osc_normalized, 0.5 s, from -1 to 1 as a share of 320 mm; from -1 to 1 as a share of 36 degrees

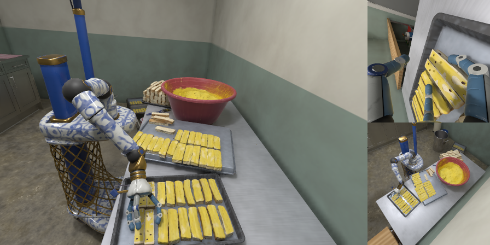R 372 -595 874, 22 -81 -55, 15 58 -80, 89, tips 0 -53 147, 45 27 147, -45 26 147. Base. Camera 455 -985 1489, 7 88 -47, 100 -4 7

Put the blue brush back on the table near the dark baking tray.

[0.002, 0.012, 0.028, 0.000, 0.000, 0.000, -0.25, 0.000, 0.000, 0.000, 0.000, 0.000, 0.000, 0.000, 0.000, 0.000, 0.000, 0.000, 0.000]
